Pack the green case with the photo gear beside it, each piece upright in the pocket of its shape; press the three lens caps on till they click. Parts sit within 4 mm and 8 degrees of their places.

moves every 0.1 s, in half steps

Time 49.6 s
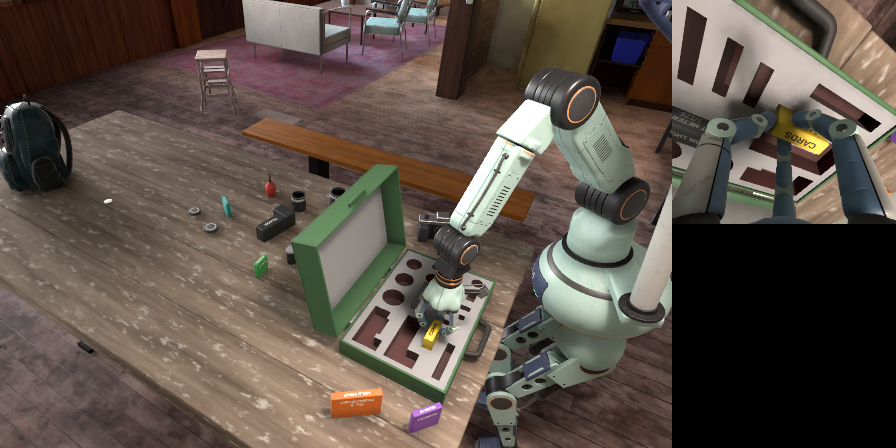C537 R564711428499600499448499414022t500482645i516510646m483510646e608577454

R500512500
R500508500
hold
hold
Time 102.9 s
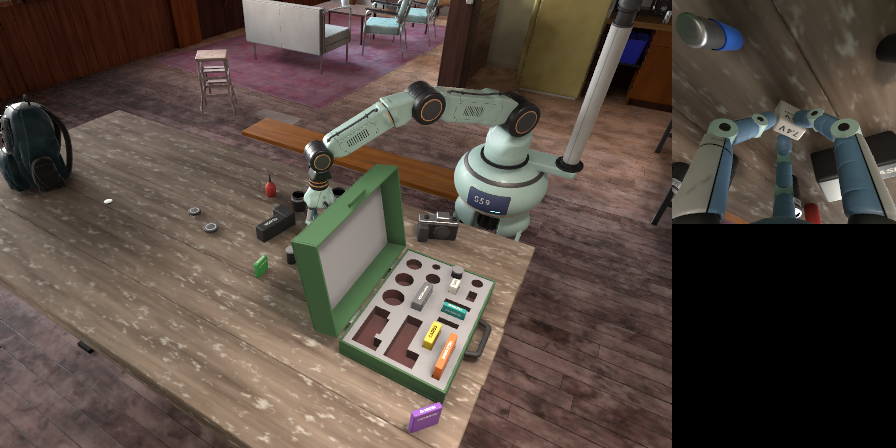C537 R489717537500600500401500512023t500482647i518510646m483510647e566623562

Rt500505500m504498500
Rt500501500i499500500m501499500
Rt500504498i494497497m506496497
Rt500508496i489494494m511493494
Rt500510494i486492492m514492492
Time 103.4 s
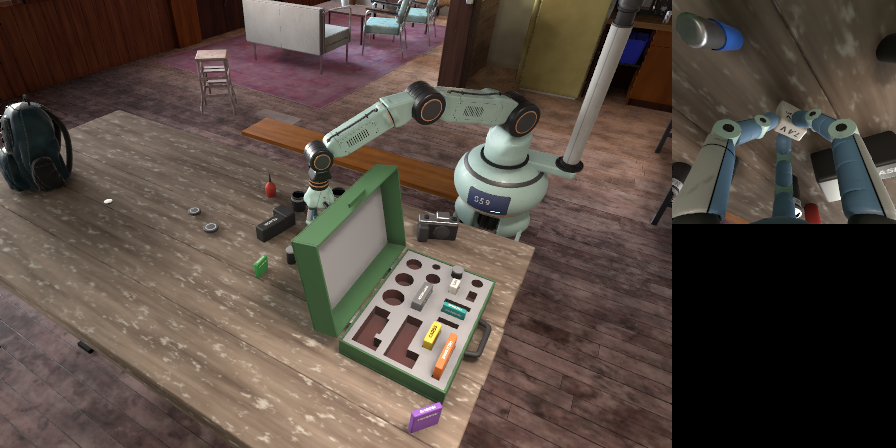C537 R489717537500600500401500512019t500485646i516509646m484509646e566623562

Ri487493493
Rt500509496
Rt500508496i488494494m513494493
hold
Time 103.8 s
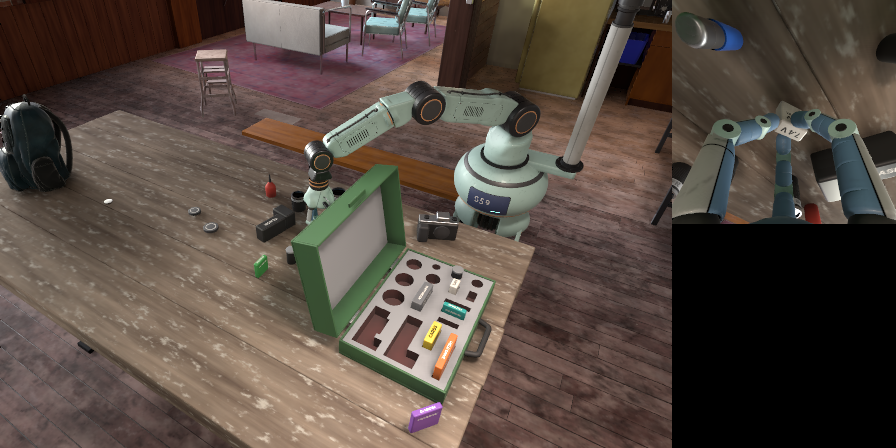C537 R489717537500600500401500512017t500486646i516509646m484508646e566623562

hold
R500480500500498500500
R503460501498494501500
R516452511498484501500
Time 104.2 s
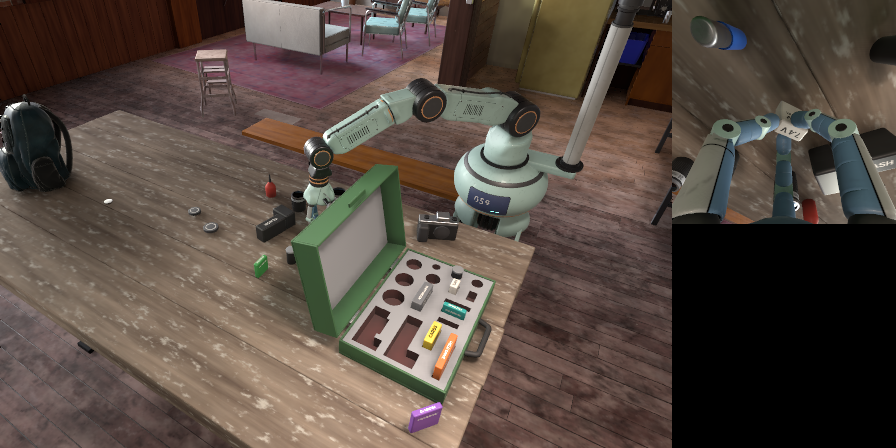C537 R489714536500600500401500511017t500486645i516509646m485508646e567620562

R534454525498472501500
R553452537497458499500
R566452545497450497500
R577454546495446497500i487495494
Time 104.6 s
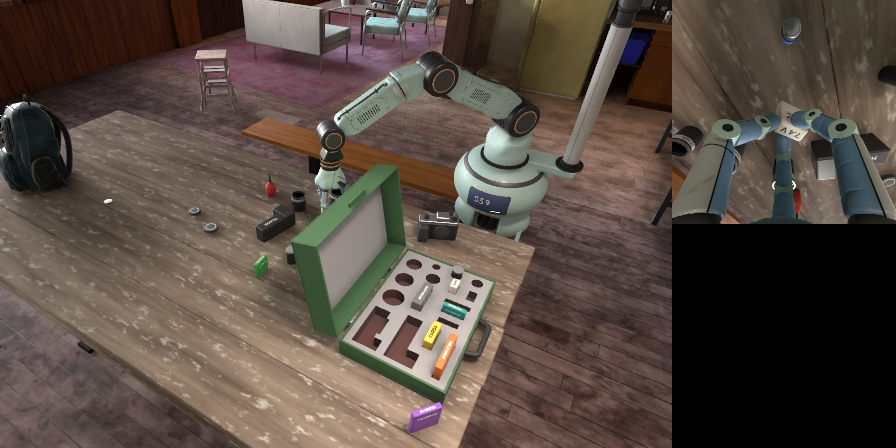C537 R498704542500600498401500486017t500486645i516509646m485508646e574600566

R584456541495446497500
R593462525495452497500
R601468506495458497500
R606474483497464499500t500507497m514495493
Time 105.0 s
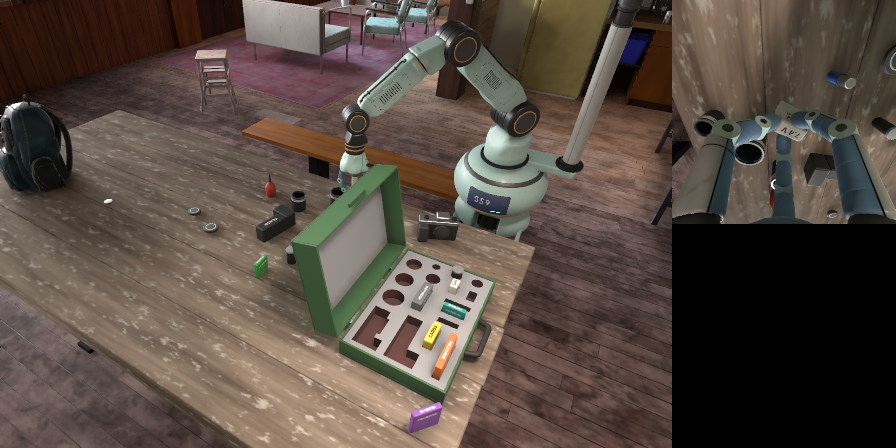C537 R520694549502600493415499447017t500486645i515509646m484509646e587581570

R609480467499472498500
R609484455499478498500
R607488443498484501500
R603492436500488500500
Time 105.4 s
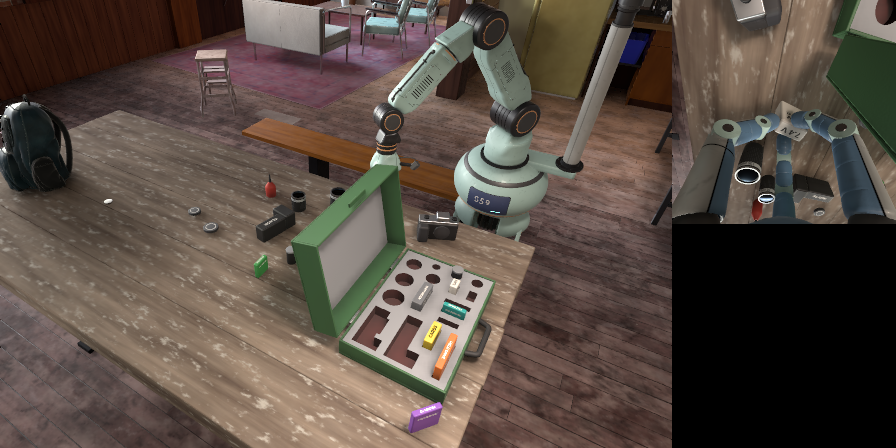C537 R543691540503600493425497434017t500486645i515509646m485509646e602570567

R600496428499488498500
R592496422499490498500
R589496413500490500500
R582498407500490500500
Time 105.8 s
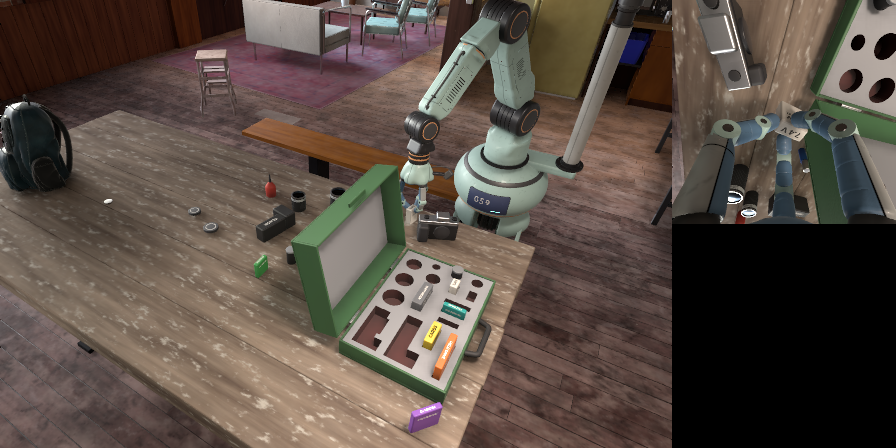C537 R564690523503600494431497427017t500486645i515509646m485509646e614566562

R573498404500490500500
R565500400501492502500
R561502395501492502500i486495494m514495493
R556502390501492502500
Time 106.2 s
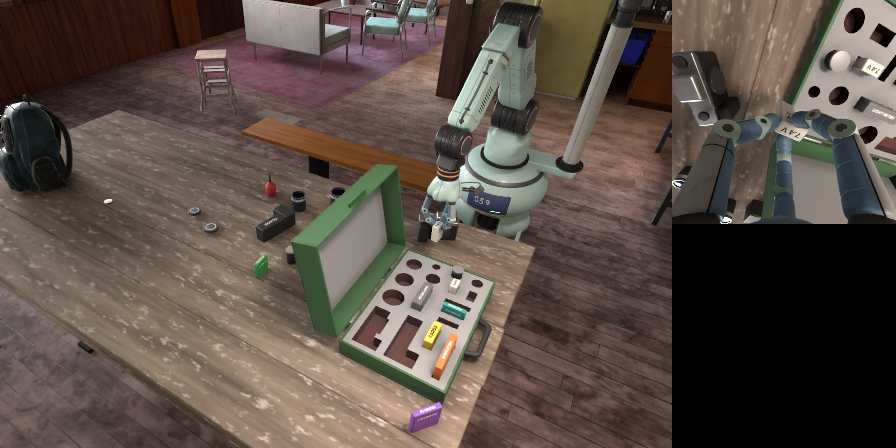C537 R579690501501600495436497423017t500486645i516509646m485509646e619568553

R549502388503492501500
R546504385503492501500
R544508388501492502500
R544514392501492502500
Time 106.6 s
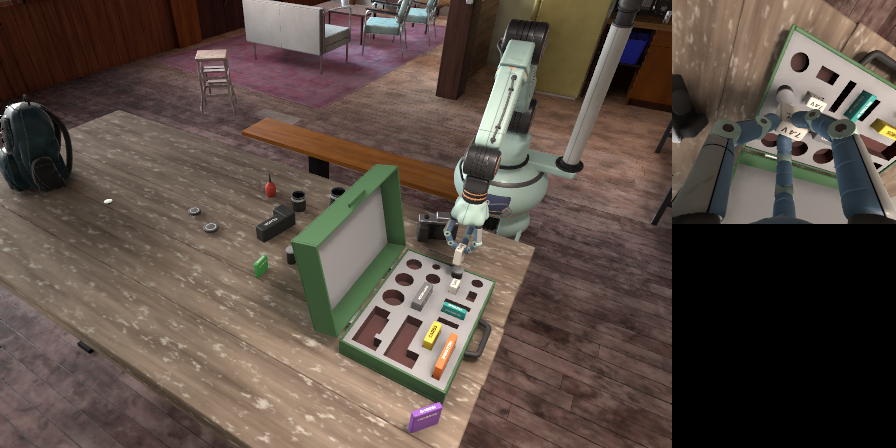C537 R589691477500600498441498419017t500486645i516509646m485509646e621575540

R539520402501492502500
R526530432501492502500
R513536464i485495493m515495493
R506540485498496501500
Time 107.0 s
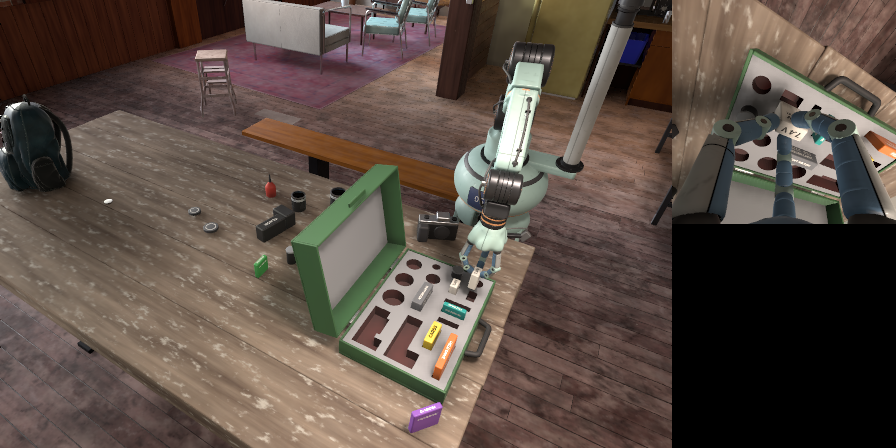C537 R595696462498600500445499416017t500486645i516509646m485509646e623585529

R501536496
R500522500
hold
hold
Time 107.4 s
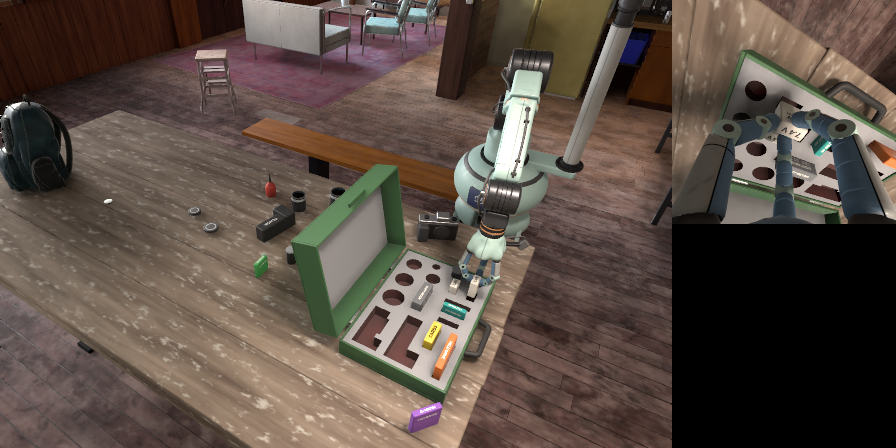C537 R596702461498600499446498416017t500486645i516509646m485509646e622588527

hold
R498502501
R500504500497500499500
R500506500t500506497i485495492m515494492
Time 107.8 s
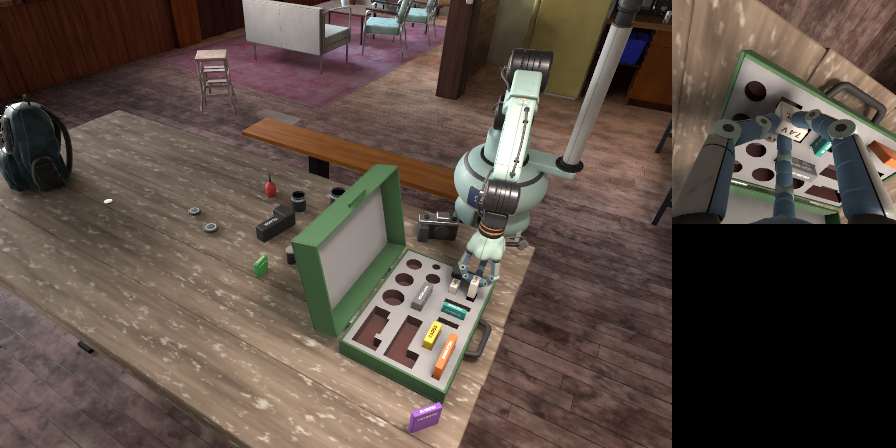C537 R595703461499600498446497416017t500486645i516509646m485509646e622588527

R500506500496502501500
R500508500
R502508499
R500510500
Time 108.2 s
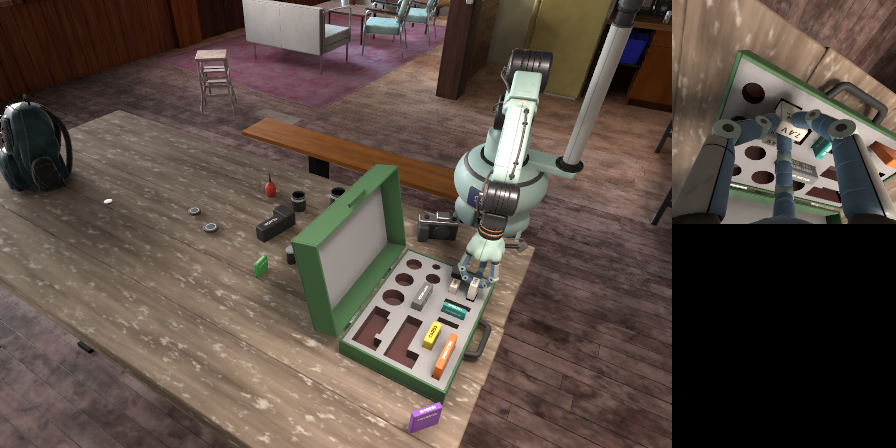C537 R596705461498600497446496416017t500486645i515509646m485509646e622588527

R500510500
R500510500
R499510498
R499510498
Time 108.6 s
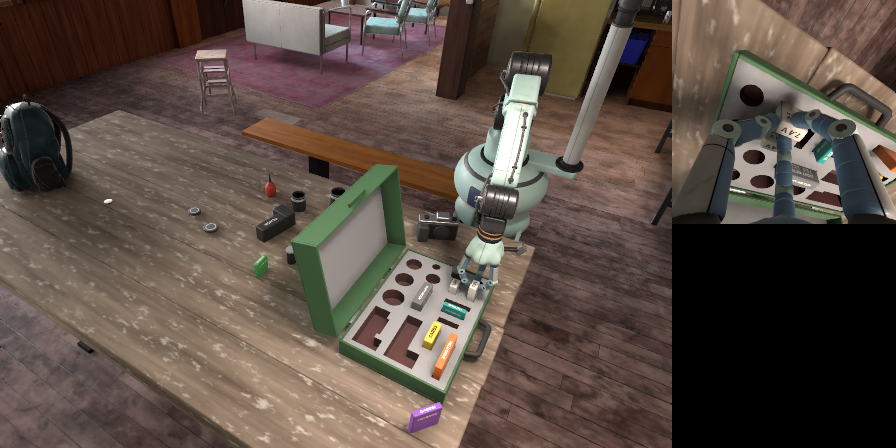C537 R595707461498600497446496416017t500486645i515509646m485509646e622589526

R500508500t500505498i485496493
R501508502
R500510500
R500512500
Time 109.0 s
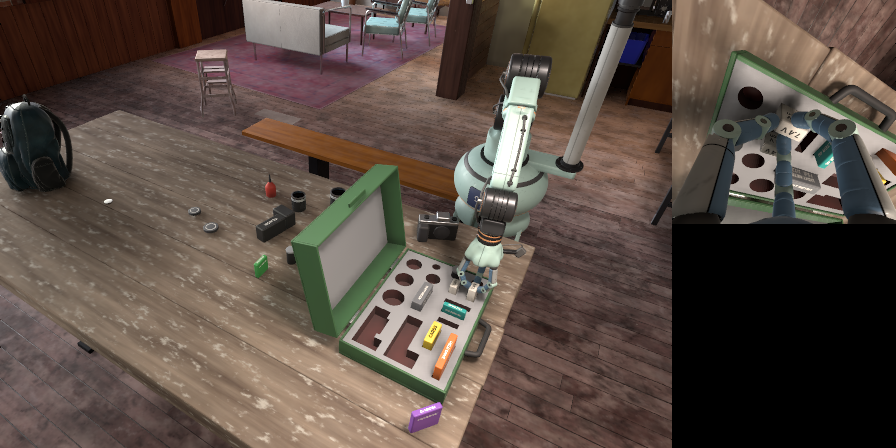C537 R595709461498600497446496416017t500486646i515509646m485509646e621590525

R500510500
R500510500
R500510500
hold
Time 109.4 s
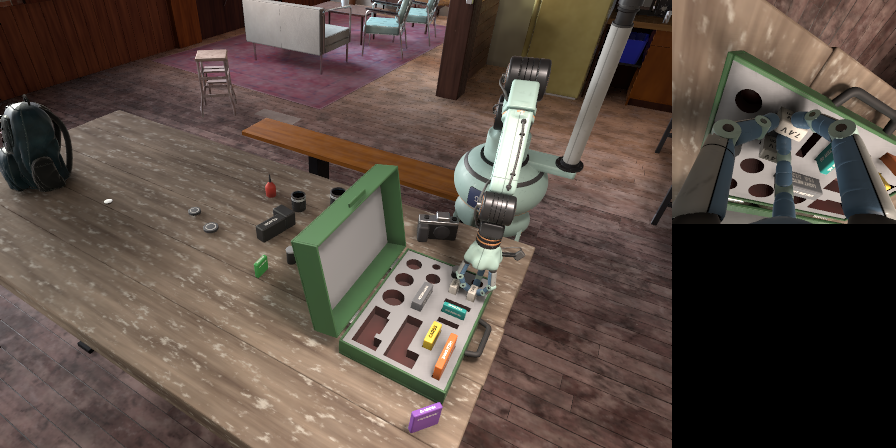C537 R595712461498600497446496416017t500486646i515509646m485509646e621592525

R500502500
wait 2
Rt500504499i488497495m512497495
Rt500501499i496499498m504499498
Rt500499500i501501500m499500500
Rt500497500i503502500m497501500
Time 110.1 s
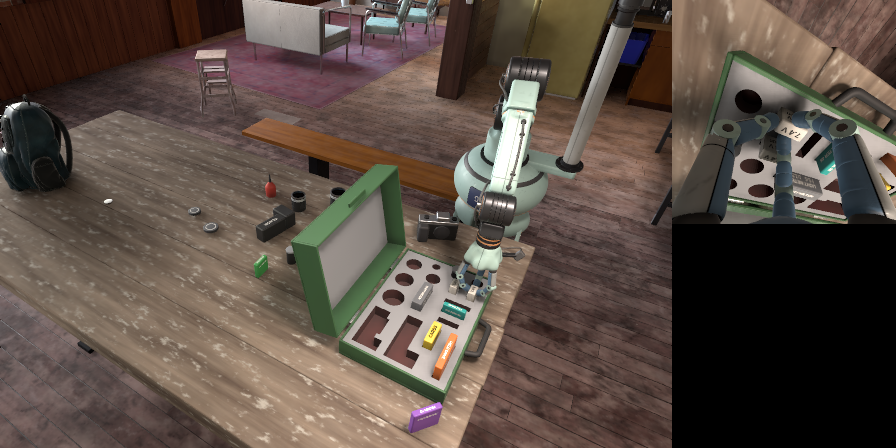C537 R595712461498600497446496416020t500485646i516510646m484509646e621592525

Rt500496500m497502500
Ri502501500
Rt500496500i501500500m500501500
Rm500500501
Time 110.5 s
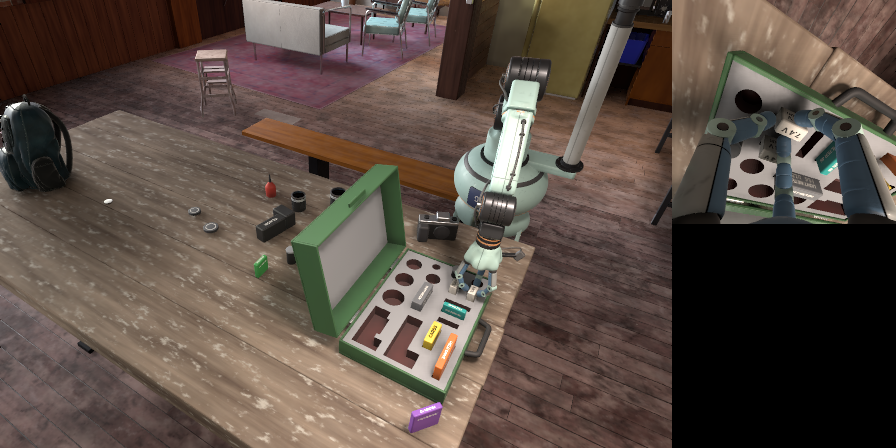C537 R595712461498600497446496416026t500481646i519511646m481511646e621592525

R500498500t500492501i505503501m495503501
R501482502499502498500t500485501i512507501m488507501
R499466504501504497500m489506500
R490458520503510497500
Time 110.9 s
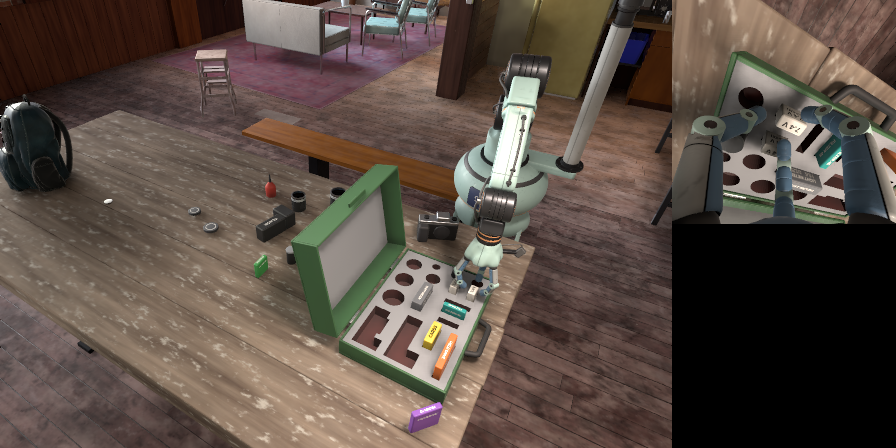C537 R595709461499600496445496417045t500469647i526515647m474515647e621590526

R481460538503516497500
R467466566503518495500
R456472589503516497500
R452480601503512497500
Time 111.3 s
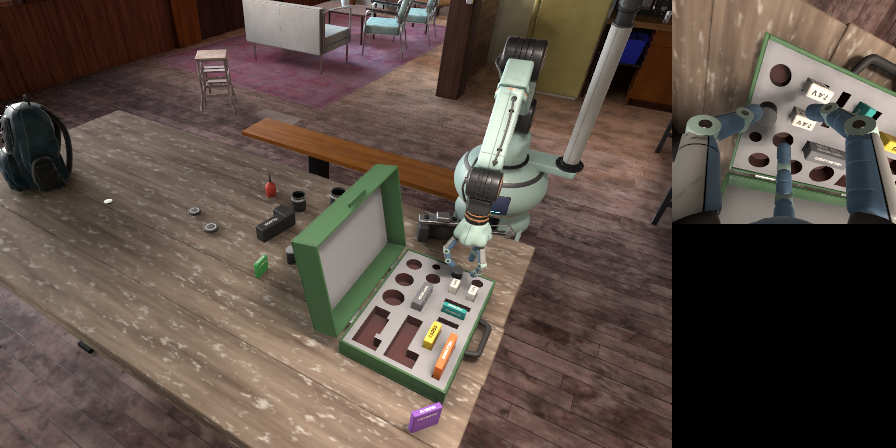C537 R590701472501600498436499424055t500464647i531518647m469518647e619581535

R451484603504510499500
R449486606504510499500
R449486606502510499500
R451488603502508499500
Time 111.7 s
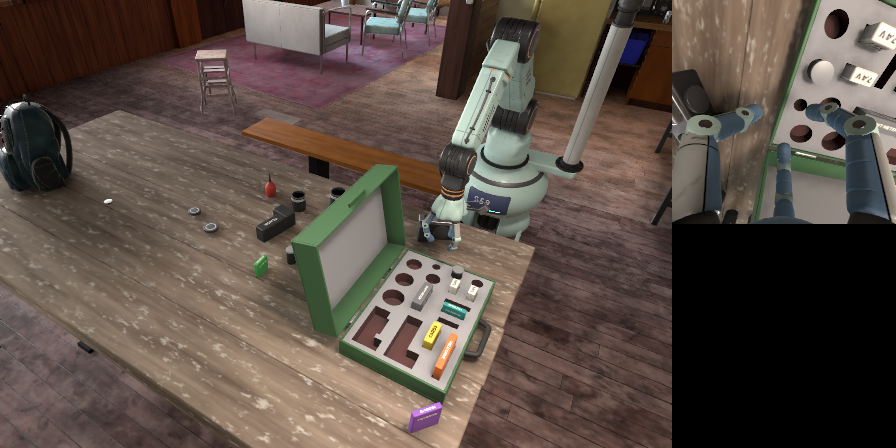C537 R578697498502600499429501430055t500464647i531518647m469518647e615573547

R449490606502508499500
R449492606503508501500
R449492604503508501500
R449494604504510501500
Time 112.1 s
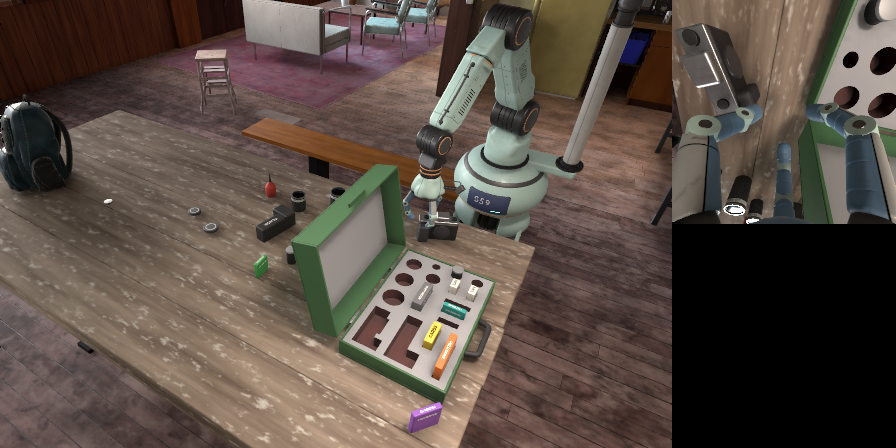C537 R567695521502600499425501434055t500464647i531518647m469518647e612568558

R448496602504510501500
R445500601503512501500
R444504603503514501500
R443506600503514501500
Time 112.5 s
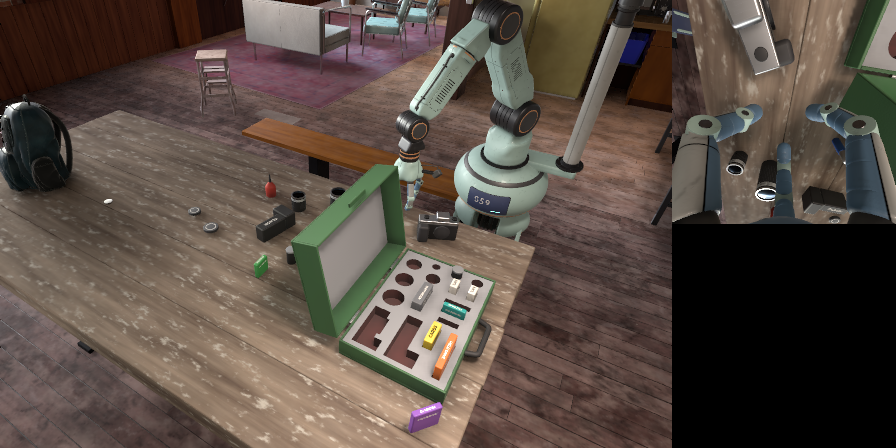C537 R556695543502600500419502441055t500464647i531518647m469518647e608567566

R440510598503516501500
R438516597503518501500
R438522593501518502500
R436526591501522502500
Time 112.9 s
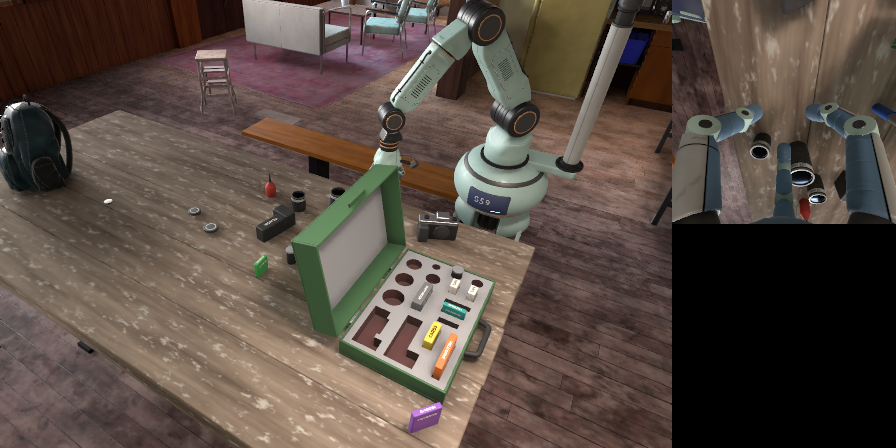C537 R543698564502600500412502452055t500464647i531518647m469518647e599570574

R435532589501524504500
R436536585501524504500
R438536580501522502500
R448532566501520502500
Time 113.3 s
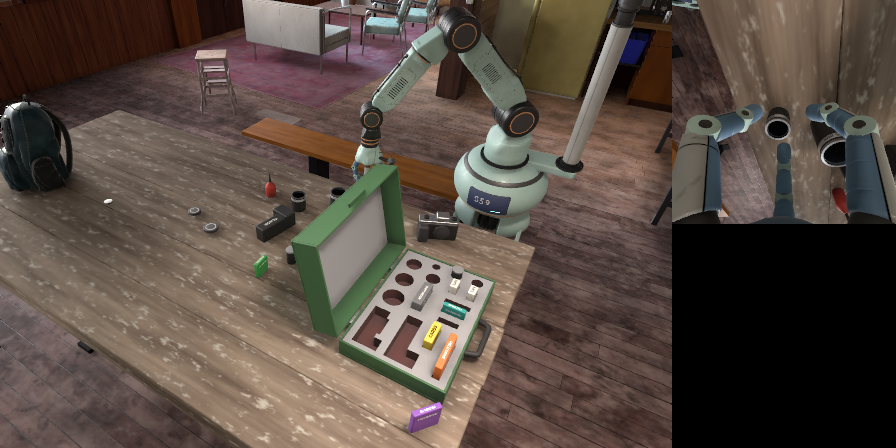C537 R529705583501600499405501468055t500464647i531518647m469518647e587578582

R460528550501516504500
R478526529503510501500
R491524511503506501500
R497518503
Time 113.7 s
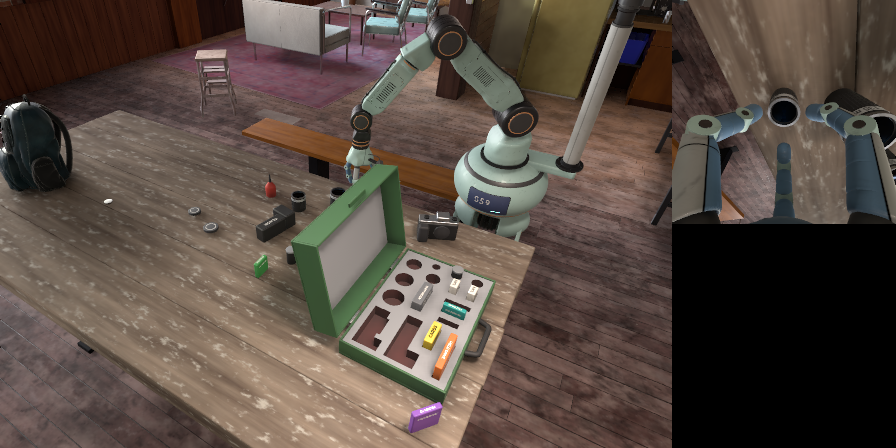C537 R524711591501600500403501477055t500464647i531518647m469518647e581583585

hold
hold
hold
R503510497
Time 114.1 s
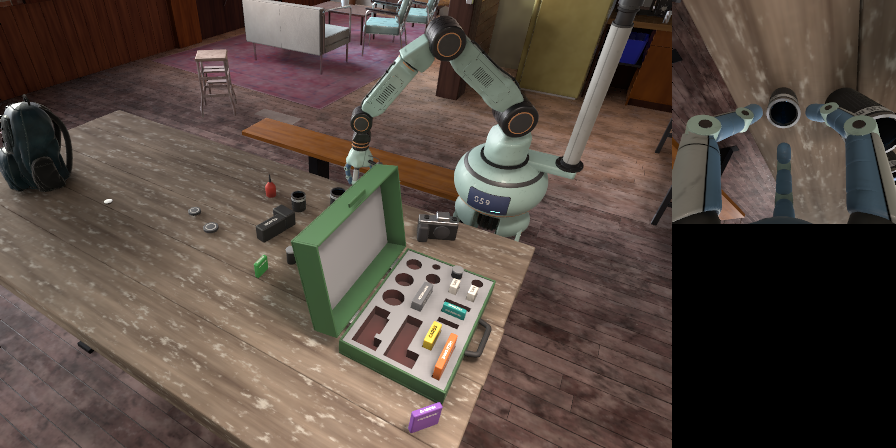C537 R523712591500600500403500477055t500464647i531518647m469518647e581583585

R506522494
R504528494
R501528497
R500522500
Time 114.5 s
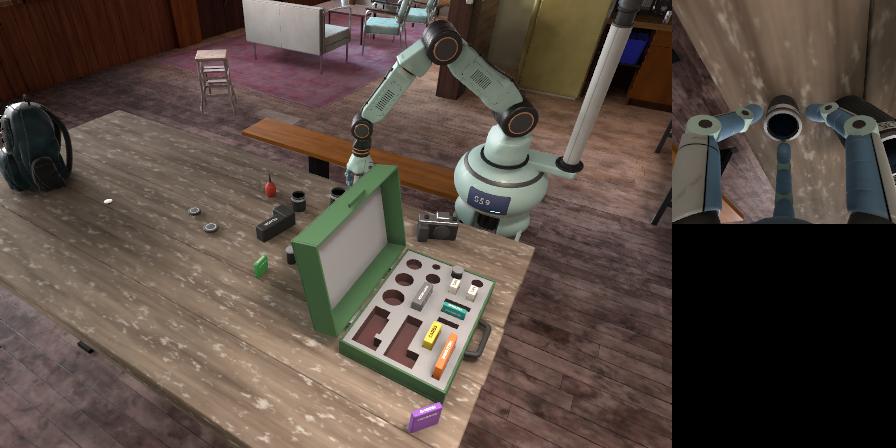C537 R524718590500600500403500477055t500464647i531518647m469518647e578586585

R500516500
R500508500
hold
hold
Rt500506500i495497500m505497500
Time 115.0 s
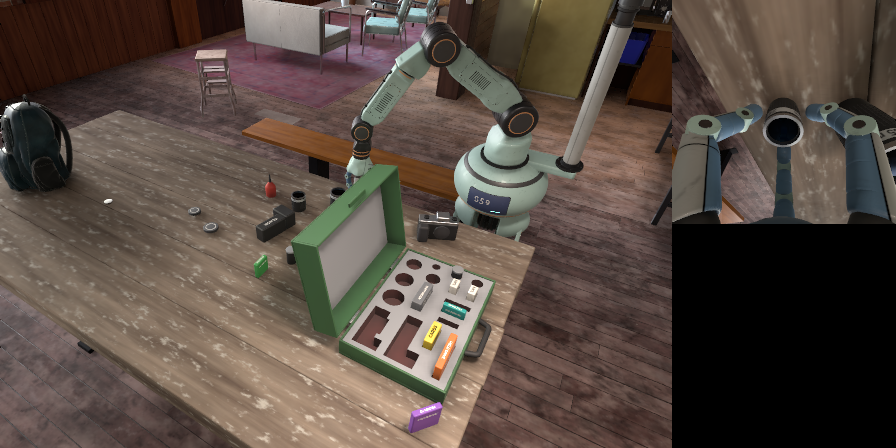C537 R524719590500600500403500477055t500464647i531518647m469518647e577588585

hold
Rt500506500i495497500m505497500
Rt500506500i495497500m505497500
Rt500506500i495497500m505497500
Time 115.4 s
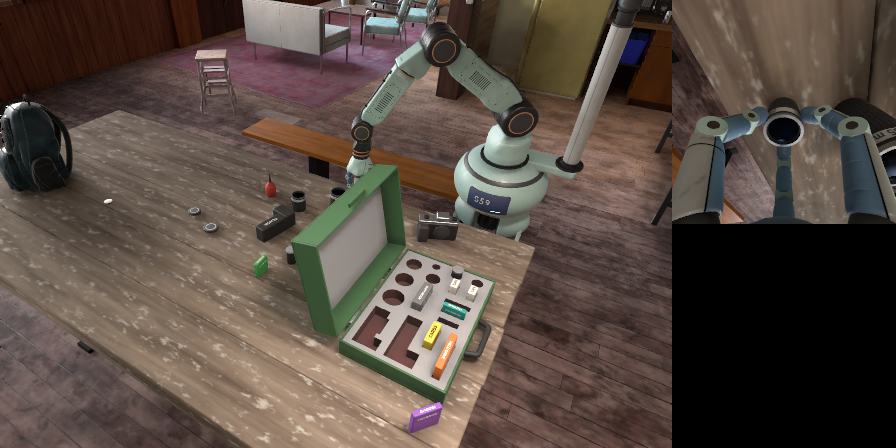C537 R524719590500600500403500477042t500472647i525514647m474515647e577588585

Rt500500499i495497500m500500499
Rt500504498i496497498m505497498
Rt500510496i490494495m512493495
Rt500512496i488493494m514492494
hold
Rm513492495
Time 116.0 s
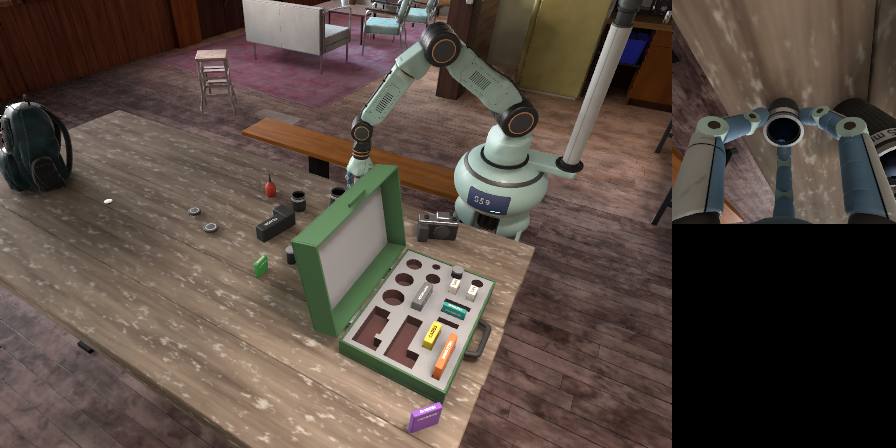C537 R524719590500600500403500477039t500473647i523513646m476514646e577588585

hold
hold
R500482500500496500500
R503464497500492500500
R510458480500484500500
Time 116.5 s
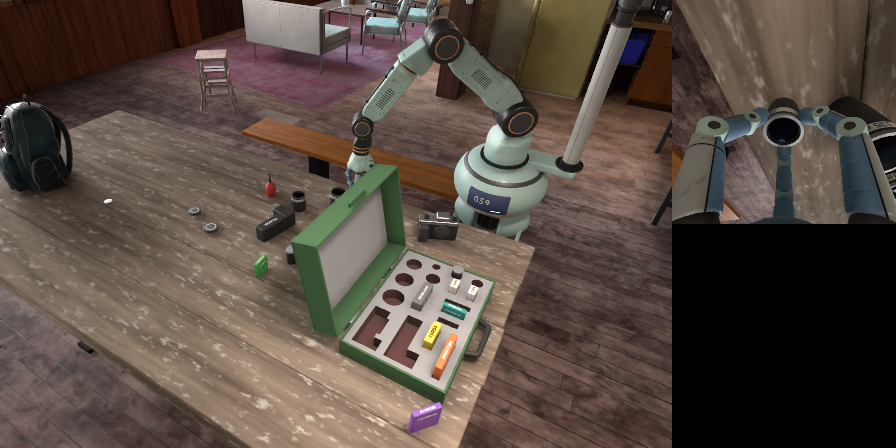C537 R525715589500600500404500473039t500473647i523513646m476514646e579585584

R518458460500474500500t500511496i488493495m513491495
R526456439498464501500t500513496i486492494m515490494
R536454425498458501500t500514495i484491493m517489493
R546454417498456501500m518489492
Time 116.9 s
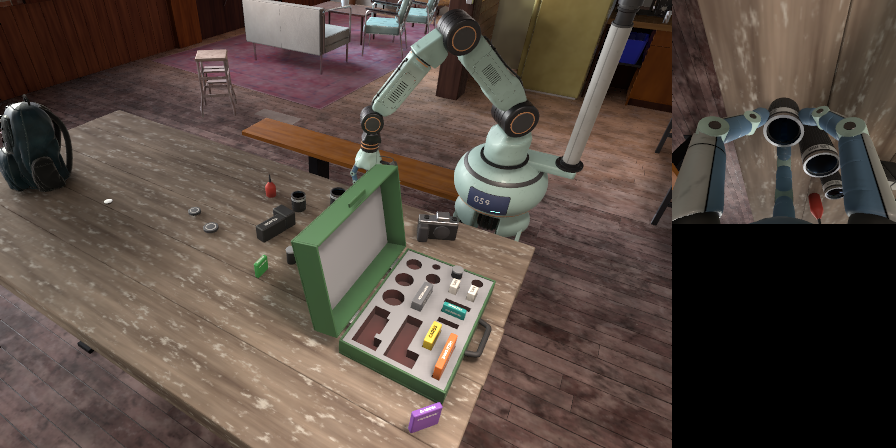C537 R531705575499600499415499447038t500473647i523513646m476514647e588578579

R553458414498460501500i484490492
R560464414500464500500
R564468415500468500500
R569472416498472501500
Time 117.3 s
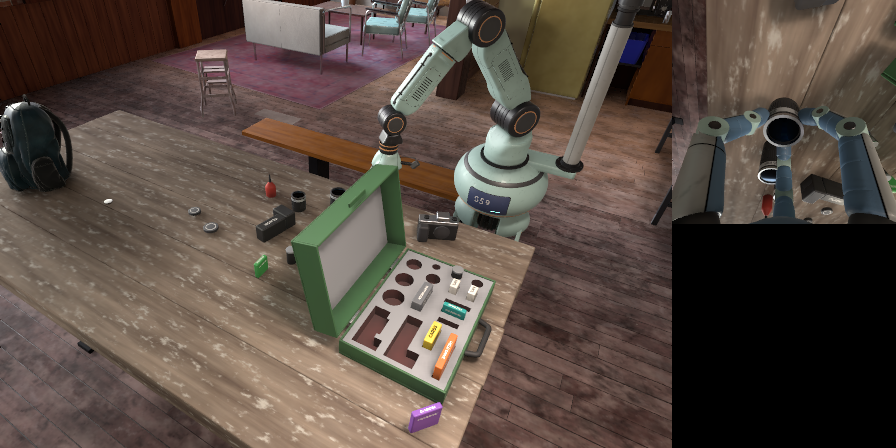C537 R544697556498600499432498427038t500473647i523513646m476514647e600570572

R573474416497474499500
R575476416499476498500
R575478416499478498500
R572482412499480498500
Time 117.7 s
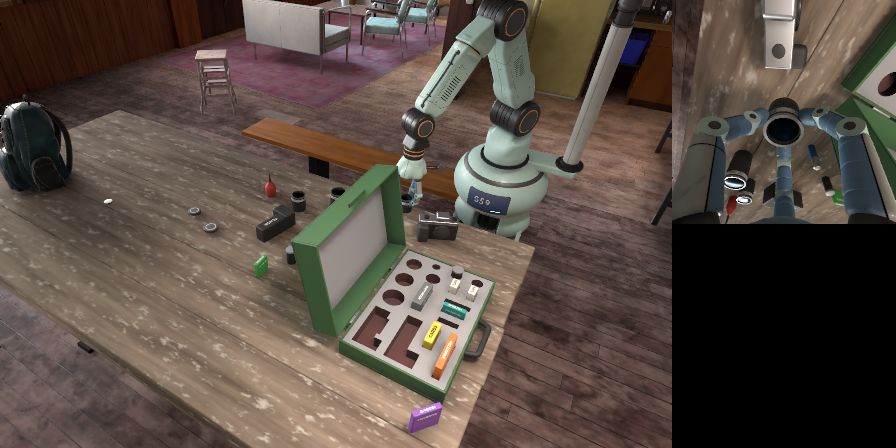C537 R560692538498600499446498416038t500473647i523513646m476514647e611565566

R568486409499480498500
R558490402500478500500
R545496396499480498500
R518508397499482498500
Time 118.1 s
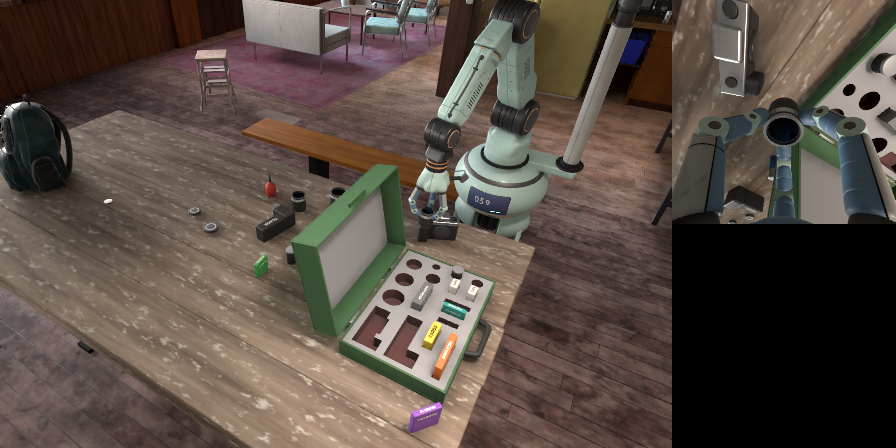C537 R572691516499600499460499408038t500473647i523513646m476514647e617565560

R491520398499484498500
R465532404499488498500
R450538414499492498500
R449536431500494500500
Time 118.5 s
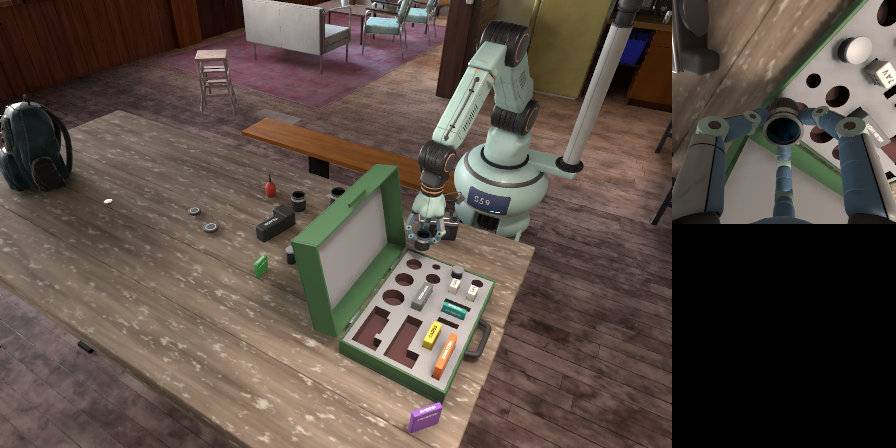C537 R564698496500600500468500405038t500473647i523513646m476514647e610576546

R459532448498494501500
R478532472498496501500
R490530491498496501500
R497516499
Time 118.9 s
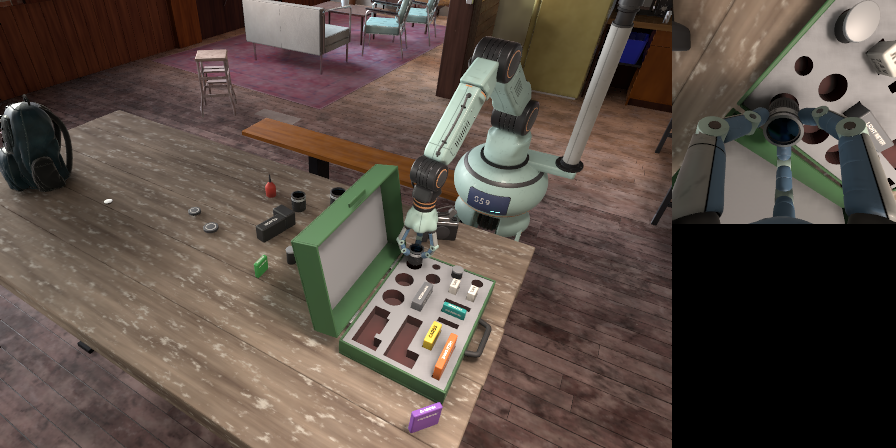C537 R560705491500600500471500404038t500473647i523513646m476514647e605585540

R498504501t500515494m517488492
hold
hold
hold
R500502500
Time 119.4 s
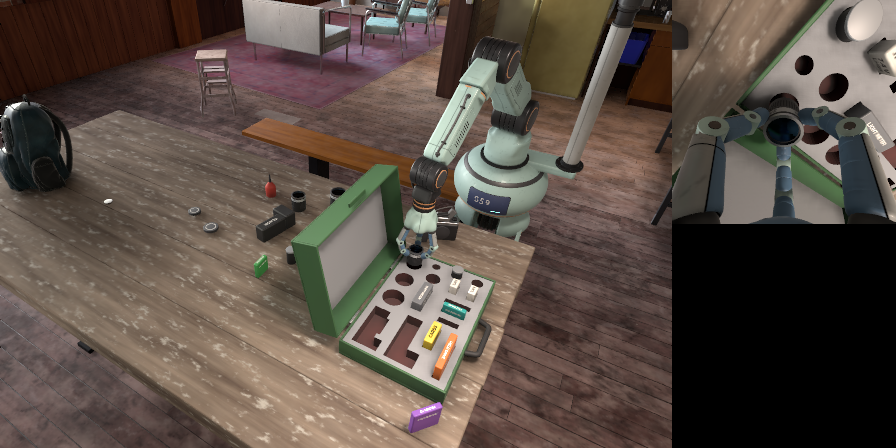C537 R560705491500600500471500404038t500473647i522513646m475514647e605585540

R502506499502500499500
R502508499504500499500
R502508499
R499508498
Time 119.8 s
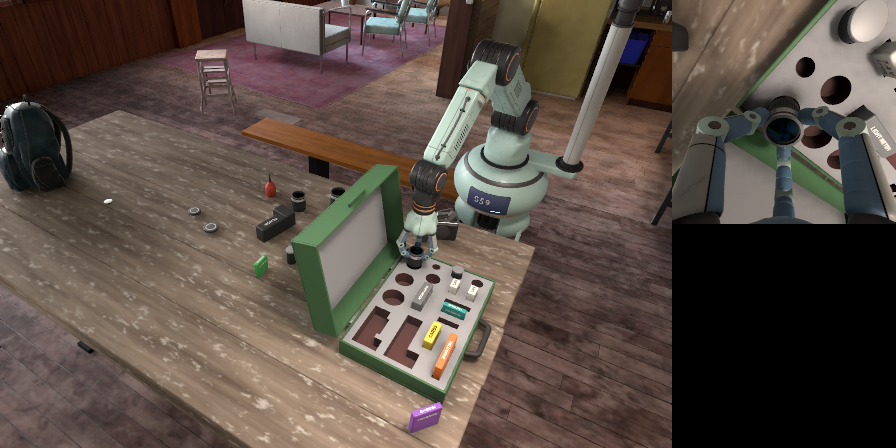C537 R560706491501600501471502404038t500473647i522513646m475514647e604587539

R500508500501500502500
R500508500
R500510500
R500510500
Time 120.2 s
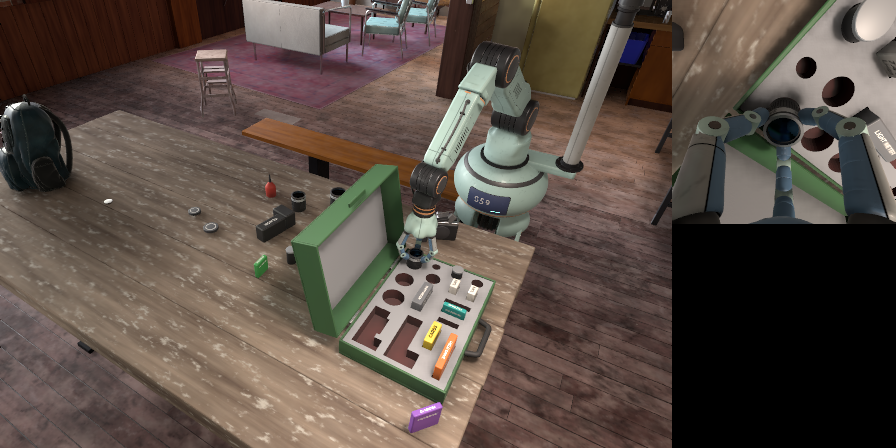C537 R560709491500600502471502404038t500473647i522513646m475514647e604588538

R500510500
R500510500
R500510500
R500508500
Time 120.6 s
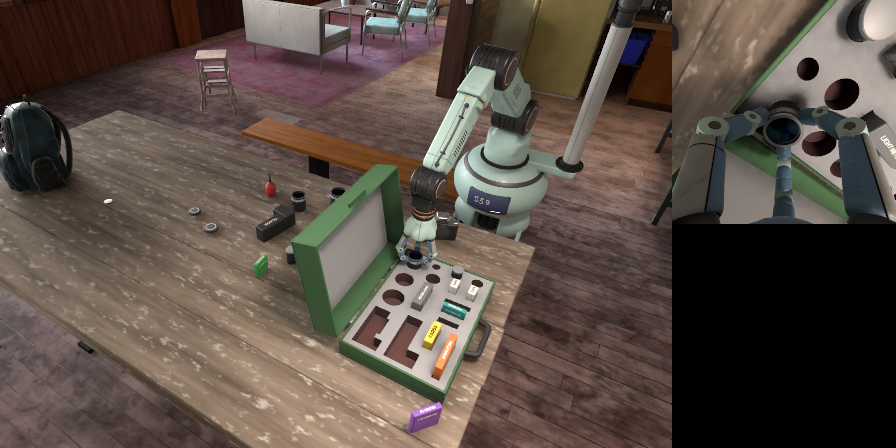C537 R560711491500600502471502404038t500473647i522513646m475514647e603589538

R500508500
R500510500
R500510500
hold
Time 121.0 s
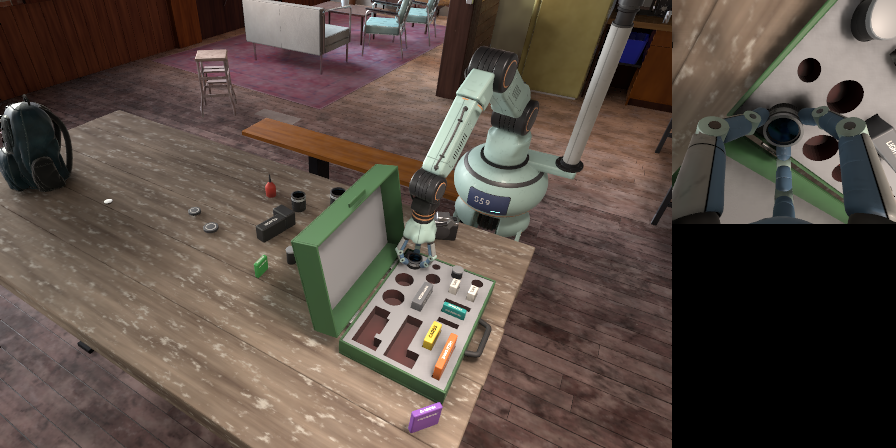C537 R560713491500600502471502404038t500473647i522513646m475514647e602590537

hold
R500502500t500511496i489492495m513491495
Rt500504499i496497499m505497499
Rt500499500i501501500m499500500
Rt500497500i503502500m497501500
Rt500495500i504502500m496502500
Rt500494500i506503500m495503500
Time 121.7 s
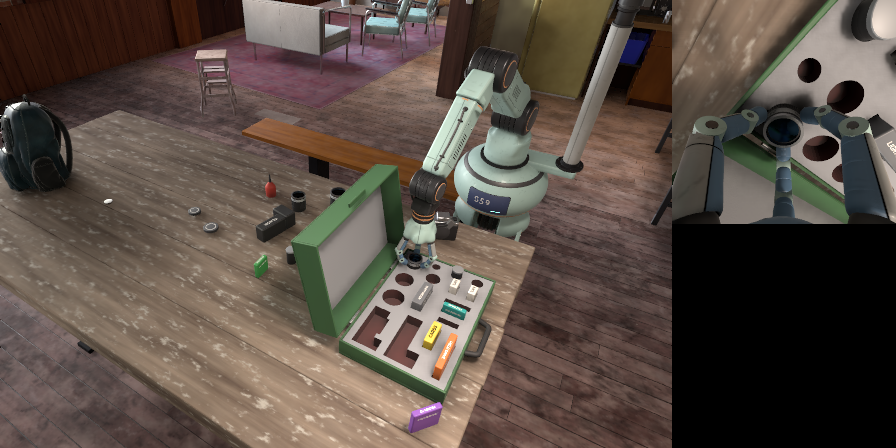C537 R560713491500600502471502404044t500470647i525515646m473515647e602590537

Rt500496500i504502500m497502500
R500500500m499501500
R500498500
R500482500
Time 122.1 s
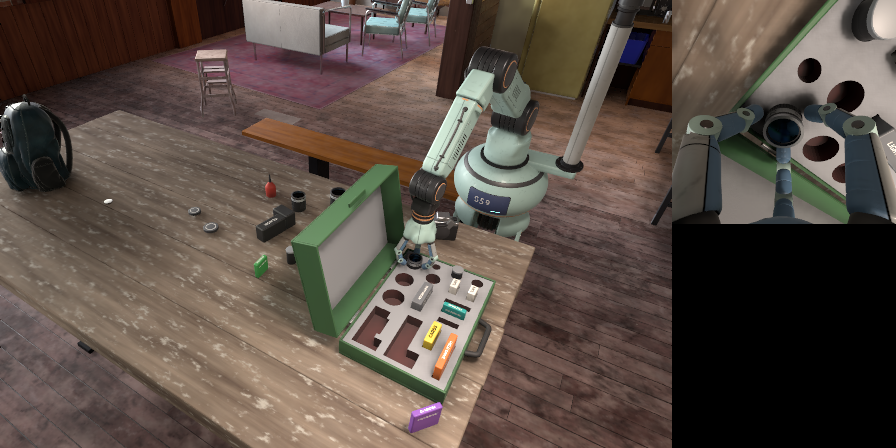C537 R560713491500600502471502404053t500466647i529517647m470517647e602590537

R502464499500504500500t500506500i496498500m505498500
R508456504501512502500t500504499i496497499m505497499
R513456506499524504500t500504500i497498500m504498500
R524464515500540506500t500505499i495497499m506497498
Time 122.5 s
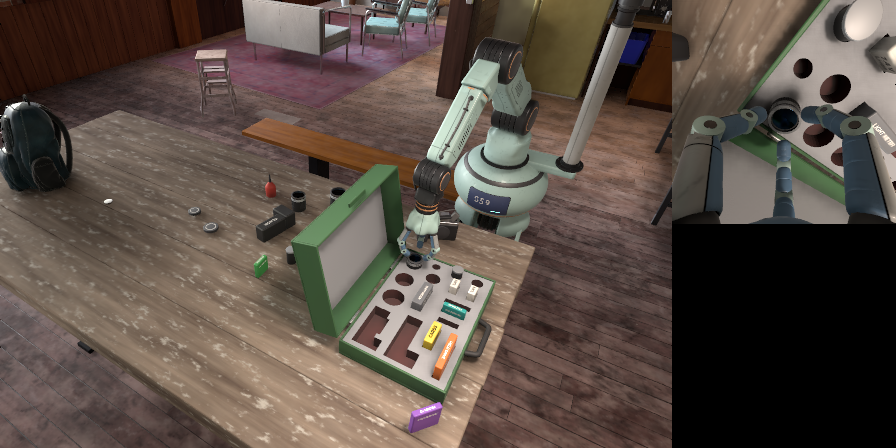C537 R562705492498600502462501407044t500470646i526515646m474515647e606584540

R534472526499550509500t500500501i500500501m501500500
R544474548498550507500t500499500i500500501
R547476571497542505500t500499501
R534482588499528503500t500500499
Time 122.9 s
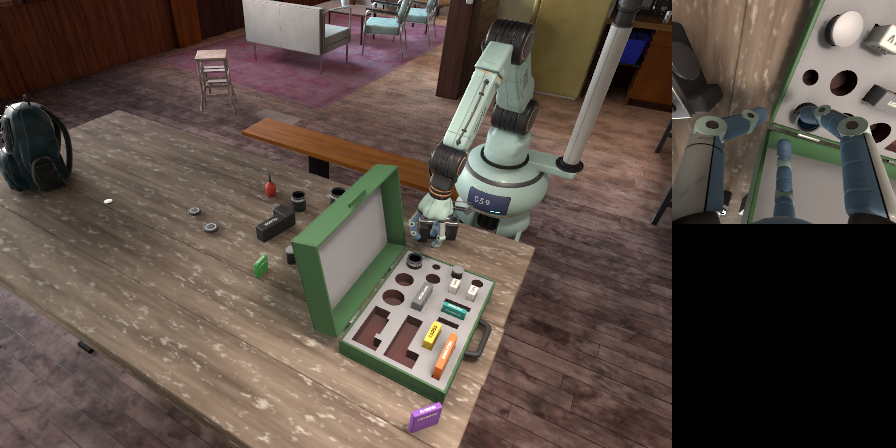C537 R570699502493600501432496426042t500471647i525514647m475514646e614574547

R514490597499516498500t500501500
R489498605498510494500
R471504607498508494500
R459510603500506494500
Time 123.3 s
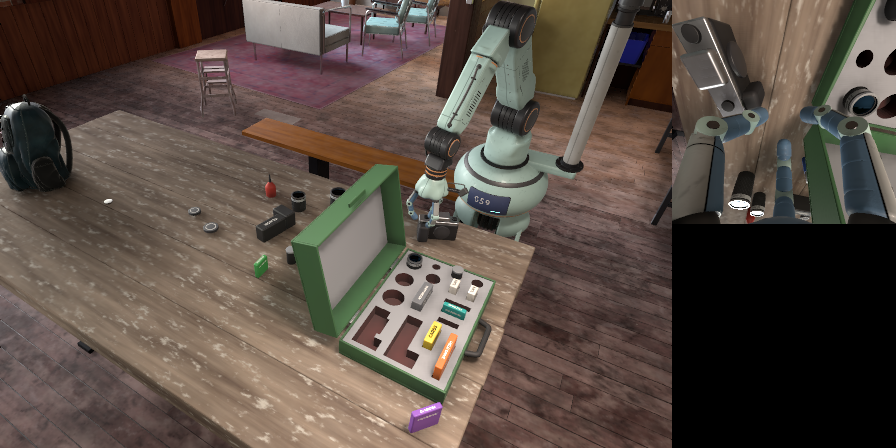C537 R569698524495600500426496433041t500472647i525514647m475514646e614567558

R454512594502504493500
R460514575501502496500t500499500
R469516559501502496500
R482518536501504497500
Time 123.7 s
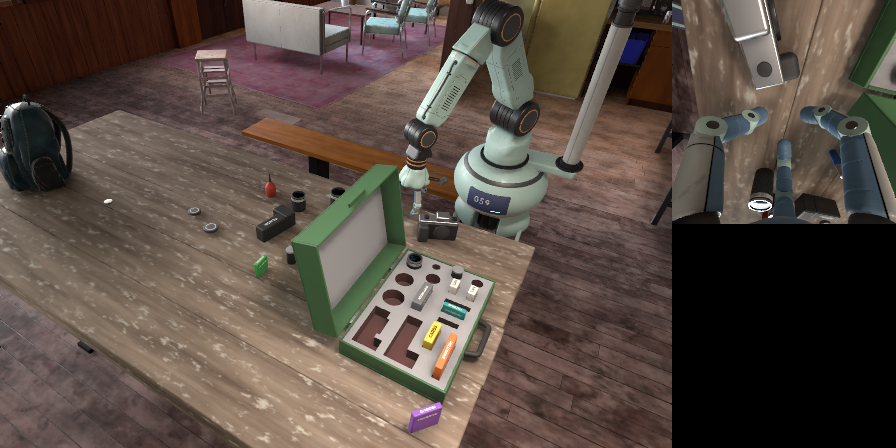C537 R561701541500600499424500435042t500471647i525514647m475514646e608568564

R492520515
R497516505
hold
hold
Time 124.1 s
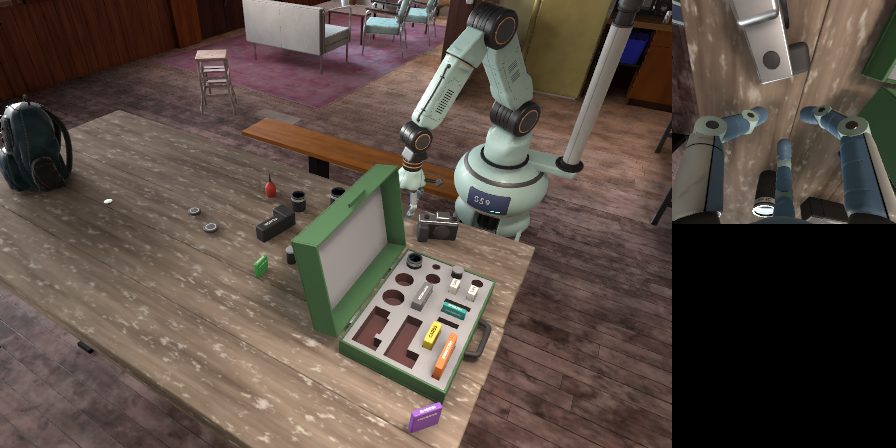C537 R560704543500600500423500436042t500471647i525514647m475514646e605569564

hold
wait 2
R501500497
hold
hold
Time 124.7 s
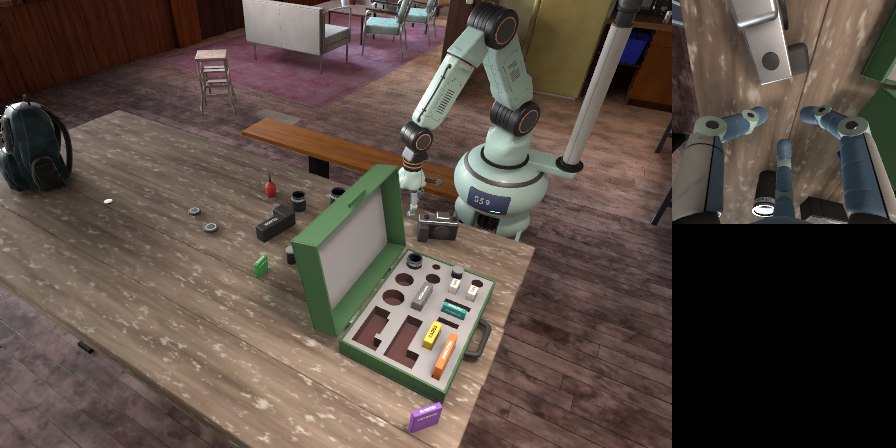C537 R560704543500600500423500436042t500471647i525514647m475514646e605569563

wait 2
B499496504
B497490508
B496484513
B494479517
